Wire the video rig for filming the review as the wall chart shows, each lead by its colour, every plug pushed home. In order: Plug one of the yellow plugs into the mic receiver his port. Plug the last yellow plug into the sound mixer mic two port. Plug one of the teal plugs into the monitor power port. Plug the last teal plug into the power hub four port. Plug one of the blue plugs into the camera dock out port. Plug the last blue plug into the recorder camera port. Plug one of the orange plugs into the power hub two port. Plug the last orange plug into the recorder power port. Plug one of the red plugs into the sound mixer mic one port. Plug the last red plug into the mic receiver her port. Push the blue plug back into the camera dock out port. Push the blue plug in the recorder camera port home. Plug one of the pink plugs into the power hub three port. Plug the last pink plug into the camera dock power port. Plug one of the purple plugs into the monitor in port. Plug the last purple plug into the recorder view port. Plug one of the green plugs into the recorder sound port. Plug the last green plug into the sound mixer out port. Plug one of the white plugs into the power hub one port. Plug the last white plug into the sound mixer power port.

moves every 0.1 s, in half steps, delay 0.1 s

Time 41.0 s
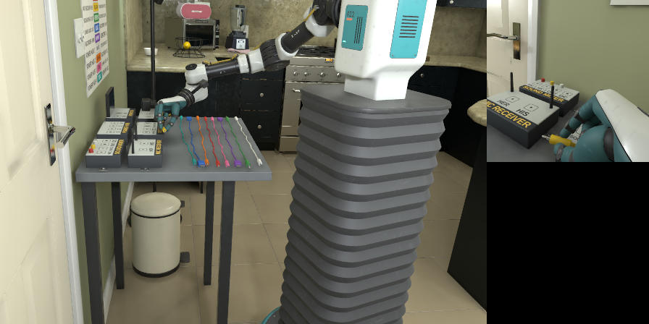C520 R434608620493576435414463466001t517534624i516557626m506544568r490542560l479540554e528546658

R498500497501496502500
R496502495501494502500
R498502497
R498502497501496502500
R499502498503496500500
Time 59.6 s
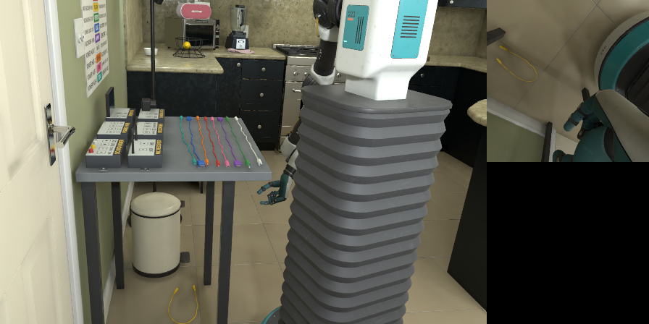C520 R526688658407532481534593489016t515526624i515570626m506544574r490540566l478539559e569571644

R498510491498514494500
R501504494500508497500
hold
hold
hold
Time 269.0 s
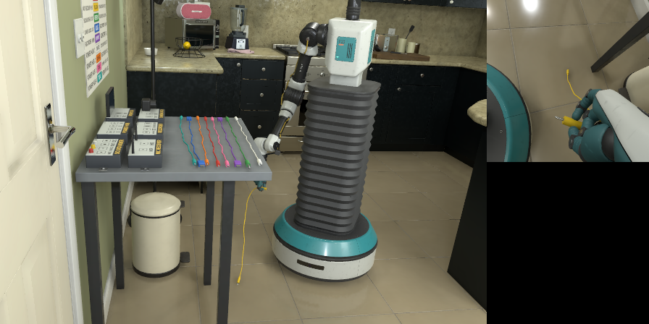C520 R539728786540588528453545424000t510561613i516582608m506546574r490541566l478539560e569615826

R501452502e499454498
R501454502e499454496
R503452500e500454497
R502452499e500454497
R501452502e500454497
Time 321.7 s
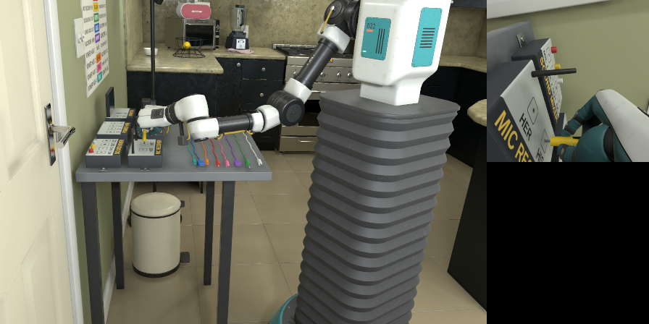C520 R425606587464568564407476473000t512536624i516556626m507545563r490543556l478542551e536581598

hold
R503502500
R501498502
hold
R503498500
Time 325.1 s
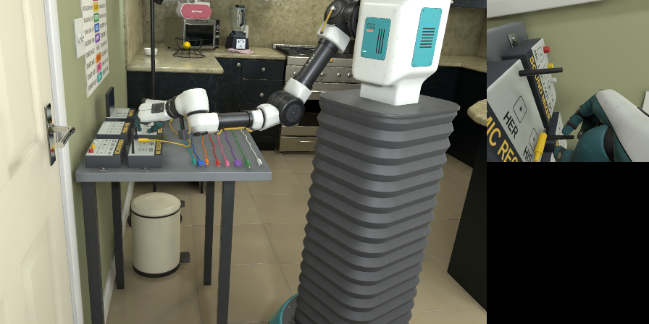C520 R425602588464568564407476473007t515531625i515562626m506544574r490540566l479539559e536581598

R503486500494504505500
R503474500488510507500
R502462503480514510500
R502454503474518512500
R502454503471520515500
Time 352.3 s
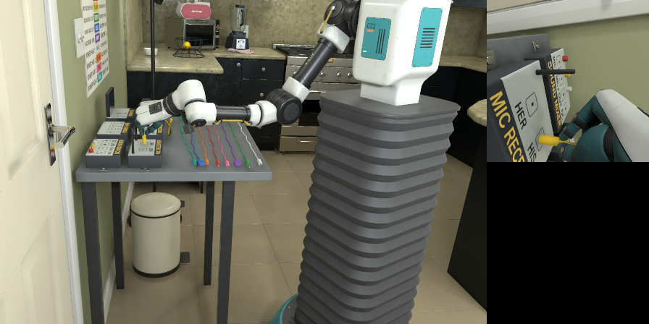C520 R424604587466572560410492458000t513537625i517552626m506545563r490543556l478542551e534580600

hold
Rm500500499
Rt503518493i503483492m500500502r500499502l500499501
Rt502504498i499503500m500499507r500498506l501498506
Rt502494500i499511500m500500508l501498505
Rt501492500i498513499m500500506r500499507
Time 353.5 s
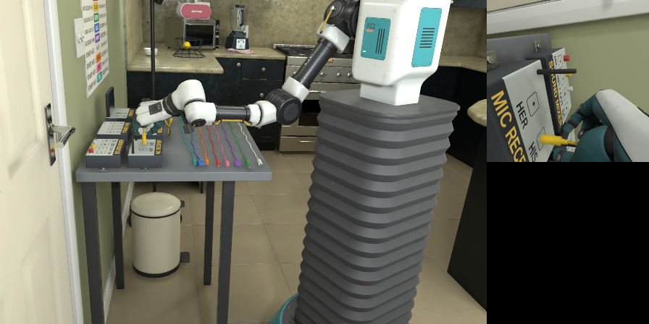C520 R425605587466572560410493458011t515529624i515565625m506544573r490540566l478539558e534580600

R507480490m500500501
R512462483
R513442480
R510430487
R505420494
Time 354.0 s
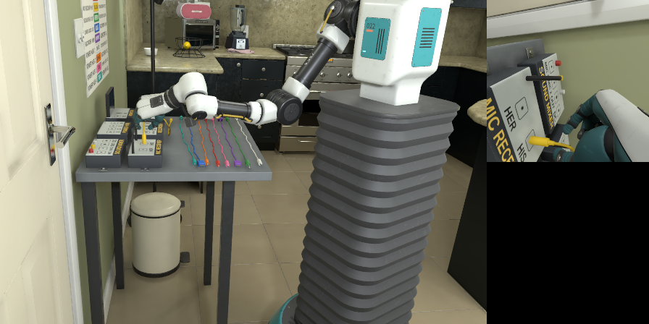C520 R426597584466572560410493458011t515529624i515565626m506544574r490540566l479539559e534580598

R503420498
R503430500
R503446500
R503470500
R503486500
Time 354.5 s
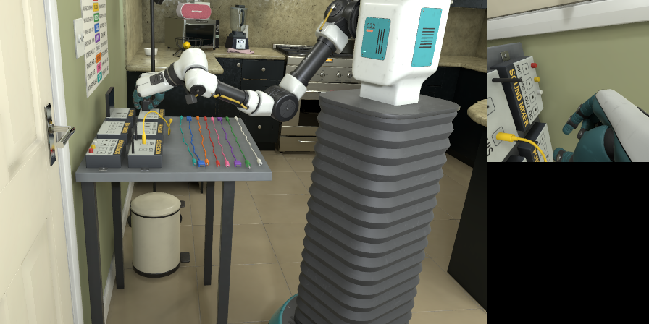C520 R426582584466572560410493458011t515529624i515565626m506544574r490540566l479539559e531577596

hold
hold
hold
B501501496
B506503485
B512505470
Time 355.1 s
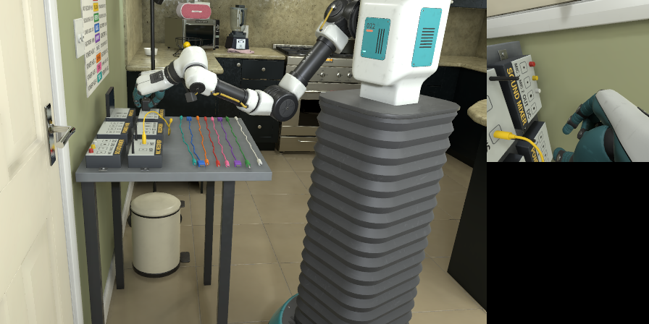C520 R426581585467572561409493458011t515529624i515565626m506544574r490540566l479539559e530577596

B518508454
B522510442
B527512432
B528512428
B529512427
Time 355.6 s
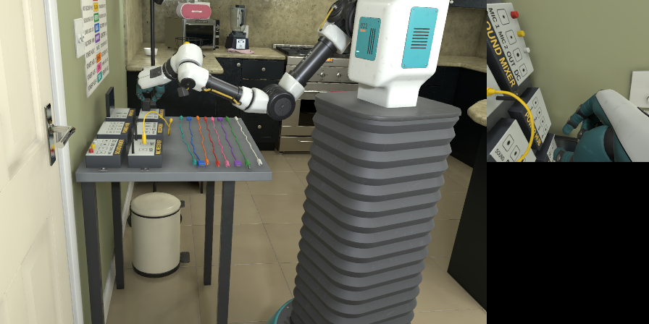C520 R425581609479572566403493476011t515529624i515565626m506544574r490540566l479539559e529576599

B528511429
B524510438
B519509448
B514507463
B508504479
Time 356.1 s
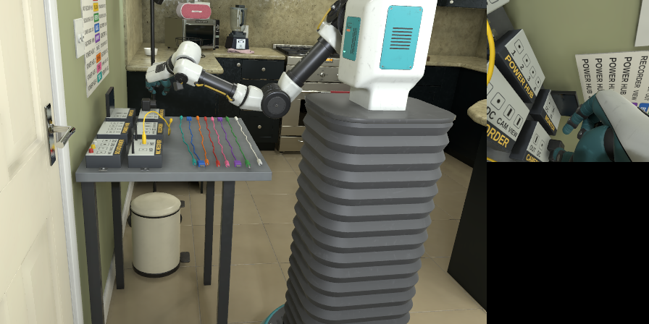C520 R428581639495572569400493500011t515529624i515565626m506544574r490540566l479539559e528577606

hold
hold
hold
hold
hold
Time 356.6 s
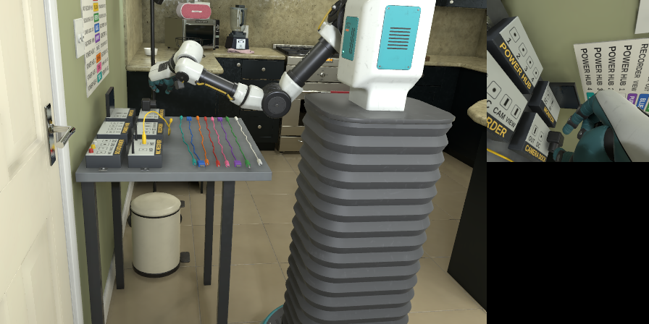C520 R429581641496572569400493501011t515529624i515565626m506544574r490540566l479539559e528577606

R502498519503492500500
R504500542504486499500
R507504570504478499500
R508506584507474500500
R508506597507468500500
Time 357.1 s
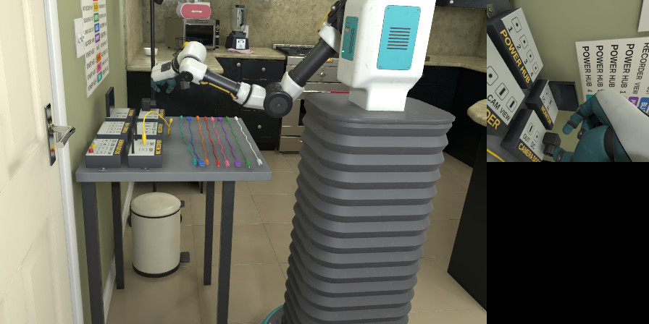C520 R429582650488570570401494490011t515529624i515565626m506544574r490540566l479539559e530578614

R506506601509466498500
R507506605510464500500
R507508605510464500500
R507512605507464500500
R507518602507466500500
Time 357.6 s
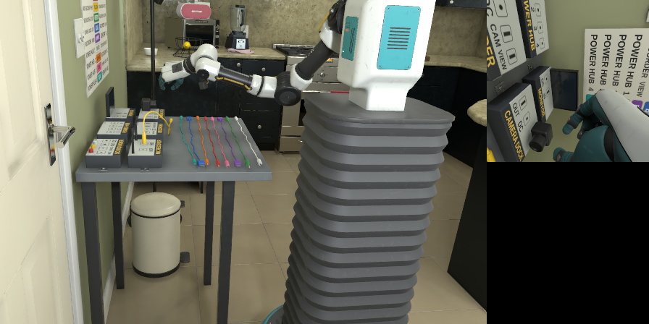C520 R429585676469565569408497461011t515529624i515565626m506544574r490540566l479539559e541573643

R507536592507470500500
R505554576507474500500
R504574552504482499500
R503582530503488500500
R503582510
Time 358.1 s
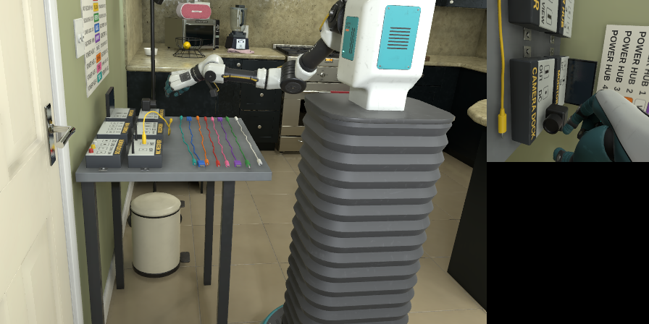C520 R429598695455562564418500442011t515529624i515565626m506544574r490540566l479539559e547565657

R501576502
R502560496
R502544496
R503522498
R503506498
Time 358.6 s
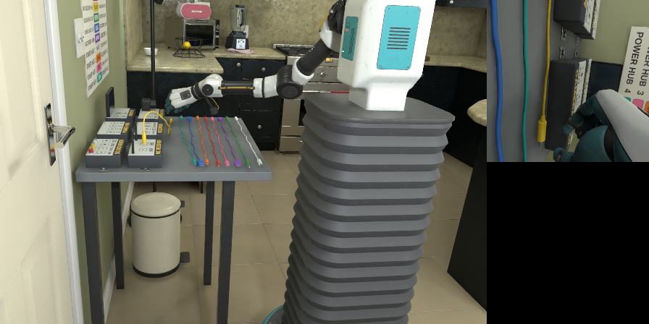C520 R429614696453562564419500441011t515529624i515565626m506544574r490540566l479539559e543568651

hold
hold
hold
R505506494500496500500
R506518491500492500500
R507522492500492500500
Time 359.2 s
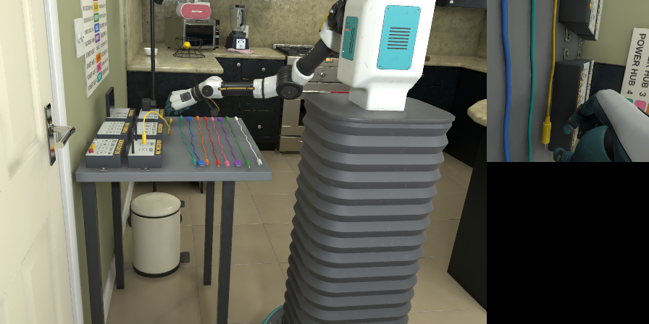C520 R430616696452562563420500440011t515529624i515565626m506544574r490540566l479539559e543569650

R504516495
R504512495
R504510495
R506506498
R509502498
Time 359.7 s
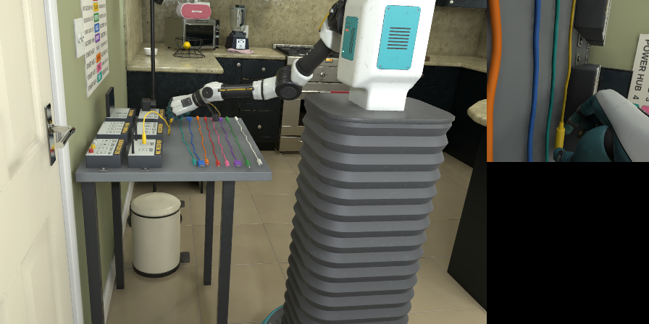C520 R430621695451562561422500437011t515529624i515565626m506544574r490540566l479539559e542569649

R514500499
R519498498
R520496500
R518494501
R514488499
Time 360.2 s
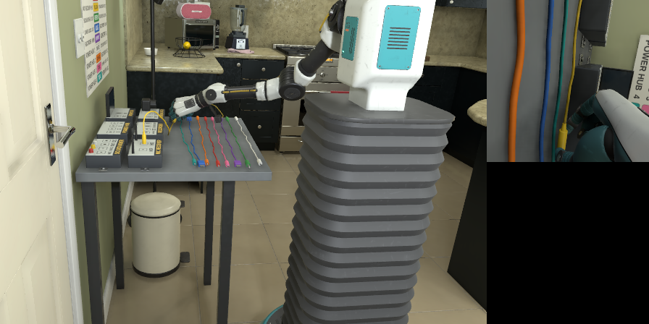C520 R433622696451562561422500437011t515529624i515565626m506544574r490540566l479539559e546570651

R509480498
R505470496500504500500
R503464498500508500500
R502464496500514500500
R501466494500518500500
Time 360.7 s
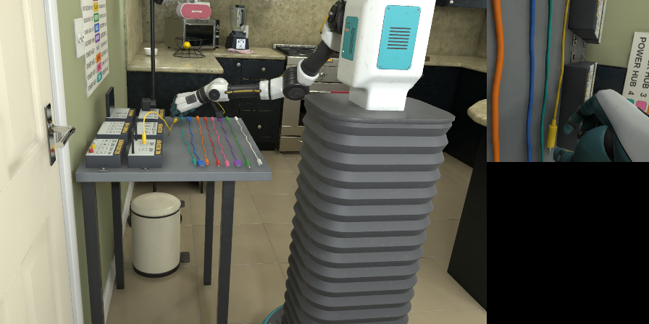C520 R435617696453562563420500440011t515529624i515565626m506544574r490540566l479539559e549570653

R500478493500522500500
R497492492500522500500
R497500492501522502500
R497502492501520502500
R498502494502520499500
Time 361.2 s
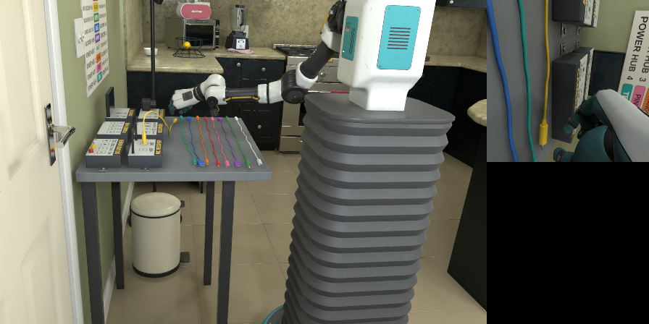C520 R434614695465562570410500455011t515529624i515565626m506544574r490540566l479539559e548572649

R497500492502522499500
R497500492500522500500
R497500492501522502500
R498500494501520502500
R498500494500520500500
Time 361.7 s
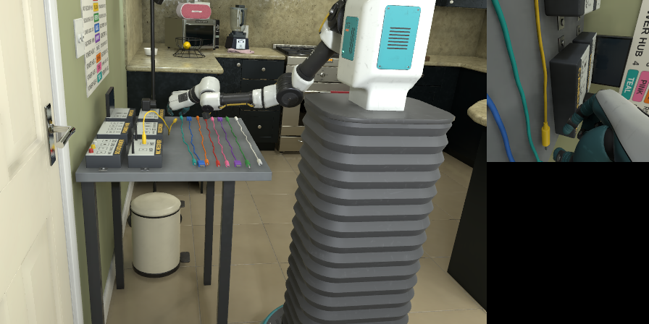C520 R434615694478562576404500472011t515529624i515565626m506544574r490540566l479539559e543574643

R499500496500518500500
R498498494500516500500
hold
R500496497500504500500
hold
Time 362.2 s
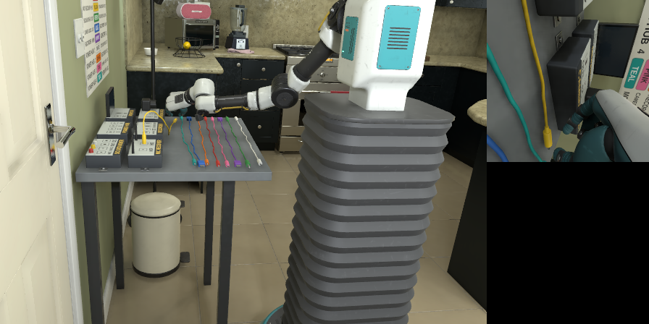C520 R433616694488562578401500484011t515529624i515565626m506544574r490540566l479539559e538574638

hold
hold
R502500499500504500500
R502502499502510499500
R500504497503512500500
R500504497501512502500
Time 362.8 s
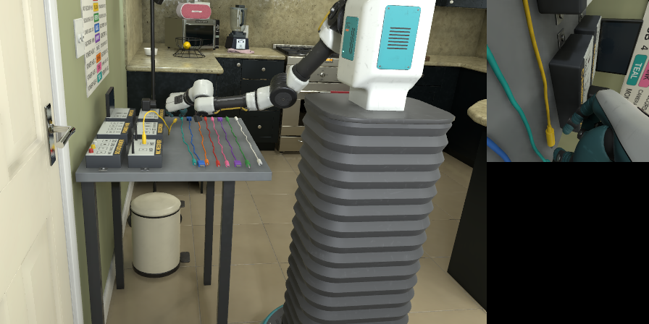C520 R433617694492561579401500490011t515529624i515565626m506544574r490540566l479539559e536574636

R500508497500512500500
R499506498500512500500
R500504497500510500500
R502506499500510500500
R503508498
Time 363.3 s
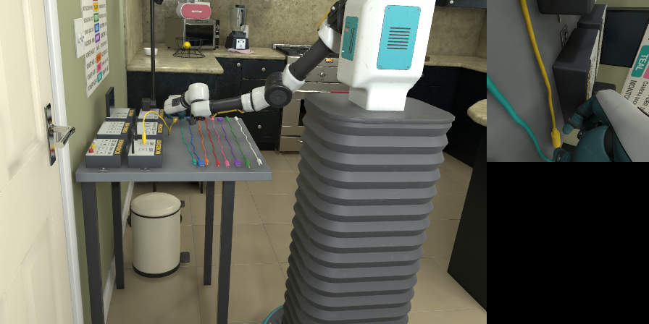C520 R433619694499562579400500498011t515529624i515564626m506544574r490540566l479539559e532573633

R503510498
R505508496
R504506499
hold
hold
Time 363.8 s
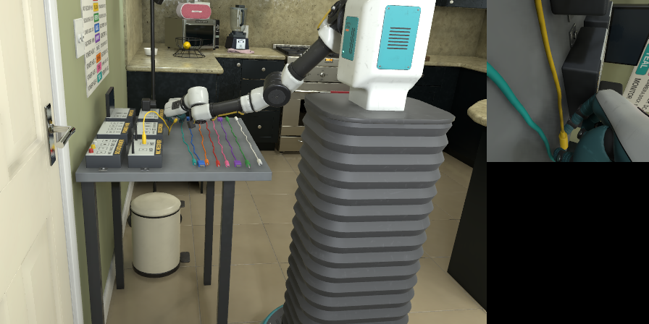C520 R434622694500562579400500500010t515529624i515564626m506544574r490540566l479539559e531572632

Rt501501500
hold
Ri500501499
Rt501505500i501494500
Ri501495500
R502498499500502500500
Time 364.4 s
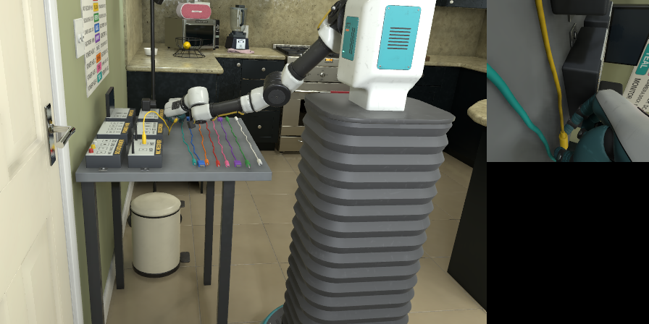C520 R434622694500562579400500500007t515531624i515563626m506544575r490540566l479539559e531572632

Rt500504500i501493499
Rt500504500
Rt500504500i501494500
Rt501503499i501496499m500500499
Rt501508497i502491497m500500497r500500497l500500498
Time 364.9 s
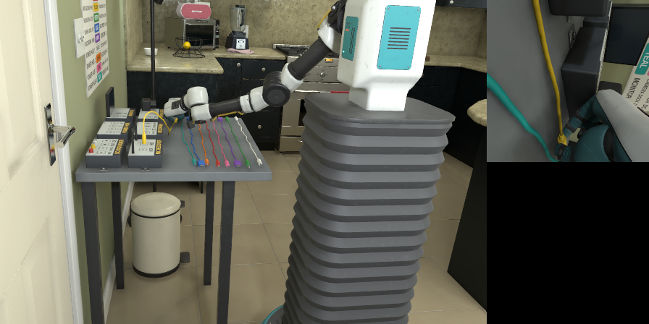C520 R433622694500562579400500501002t515535625i516558626m506544574r490540566l479539559e530572632

Rt501513495i502487494
Rt501512496m500500497r500500497l501500497
Rt501512496i502486495m500500497r500500497
Rm500500497r500500497l501501498
Rm500500497r500500497l500500498
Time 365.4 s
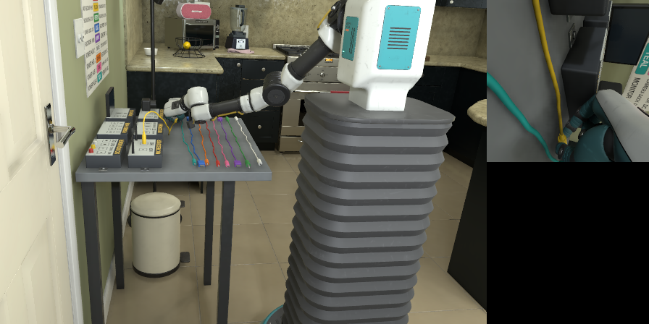C520 R433622694500562579400500501000t515536624i516558625m506544570r490540562l479539556e530572632

R504496499
R504494499m500500497r500501497l500500498
R504488499
R504482499t501509498i501490497m500500497r500501497l500501498
R503476498t501505499i501494498m500500497r500501498
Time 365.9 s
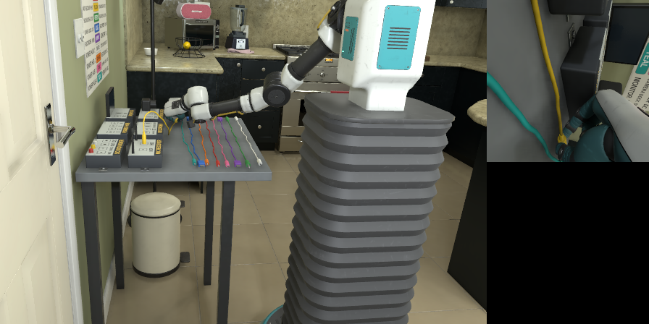C520 R434621694501562579400500501000t515536624i516557626m507544566r490541558l479540553e531572632

R503480498m500500499r500502499l500501499
R503486498t501506498r500501501l500501500
Rt501507498m500500501l500500501
hold
hold
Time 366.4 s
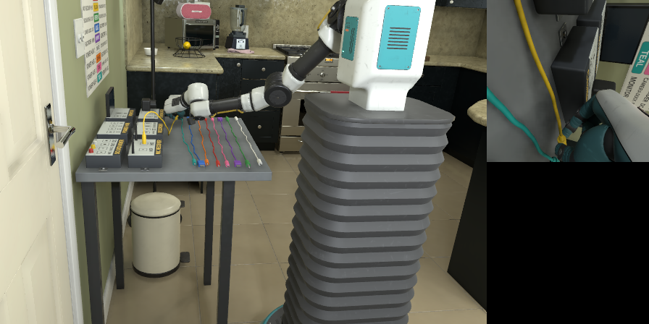C520 R434619694501562579400500501001t515535624i516558626m507544565r490542558l478541553e532573633

hold
hold
R502494499
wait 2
R500474490496502501500t501509497i501491497
R497450480490502503500t501510497m500500499r500500499l501501499
R493424468484502505500t502511497i502490497r500501498
R491414462481504504500t501509497m500501498
R487402452476504505500t502510497l500500499
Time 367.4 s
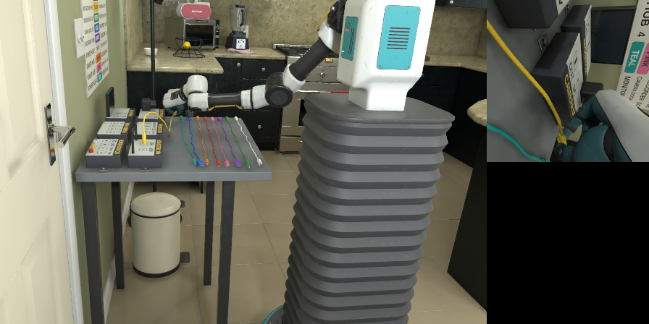C520 R433611691501566575400499502000t515536624i516558626m507544564r490542557l479541552e533573634

R483400445472506503500t501510497i501489496
R481410432468506504500t501512496i501487495
R476422418466506505500t501514495i502486495
R473444408465506507500t502512496i502488496
R471460402465508507500t502514495i502486495
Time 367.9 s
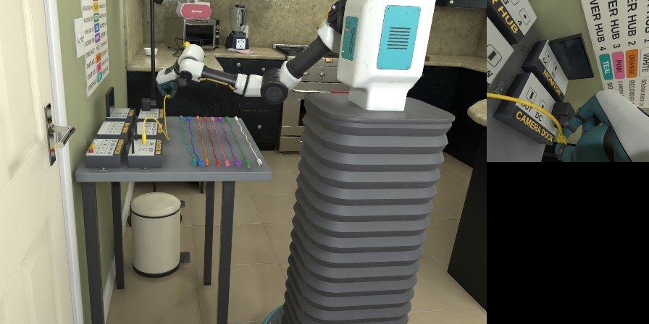C520 R428591675500582557400495507001t515536624i516557625m507545563r490543556l478542551e528569633

R470476397465508507500t501509497i501491497r499500499
R470484395465506507500
R472488396465506507500
R470486397465506507500
R469486396463508508500
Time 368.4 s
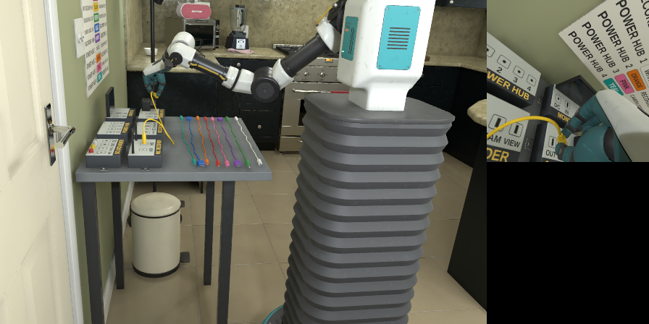C520 R419585647497596527401493515001t515535624i516557626m507545563r490543556l478542551e518566619

R470486397465508507500
R470488395465506507500
R470490395465506507500
R472490396463506508500
R472488396463506508500
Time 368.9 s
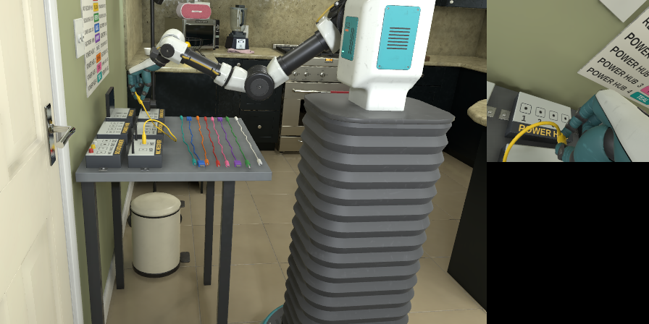C520 R412584623493600500403493522001t515535624i516557626m507545563r490543556l478542551e514563609

R472494396463506508500
R470500397466506508500
R471512402468506507500
R473524405468506507500
R478538414469506506500t502510497i502490497
